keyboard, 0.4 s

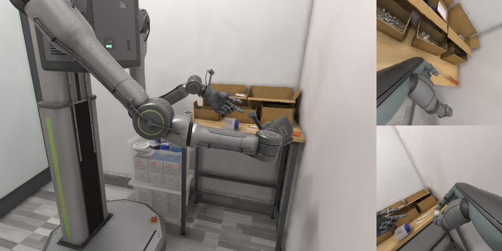R 306 269 832, -8 33 94, 92 -34 20, 6, tips 18 40 148, 19 73 149, 8 53 75, -12 51 67, -26 50 60. L 255 249 1085, 85 22 -49, -29 -59 -76, 68, tips 18 2 148, 18 -114 149, 7 -52 89, -12 -48 78, -25 -47 71. Camera 1136, 0 31 95, 100 -2 0

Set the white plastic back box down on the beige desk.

R> d4 r26 w2 k7 q6 l13 x6 L> a58 r19 w60 i13 q5 l6
